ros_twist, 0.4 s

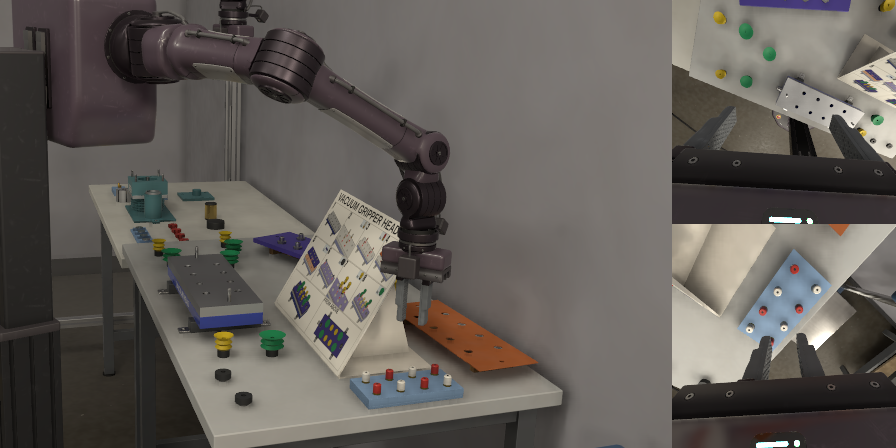R 365 -576 149, -1 0 -100, 41 -91 0, 28. L 487 181 494, 0 0 -100, 0 -100 0, 110. Base. Camera -648 -1555 640, 63 74 -23, 77 -64 4

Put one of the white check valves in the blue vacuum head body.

right_twist: {linear: {x: 0.127, y: -0.082, z: -0.124}, angular: {x: 0.01, y: -0.01, z: 0.06}}
right_gripper: {position: 0.028}
left_twist: {linear: {x: 0.002, y: 0.000, z: -0.001}, angular: {x: 0.00, y: 0.00, z: 0.00}}
left_gripper: {position: 0.110}
cmd_vel: {linear: {x: 0.000, y: 0.000}, angular: {z: 0.000}}
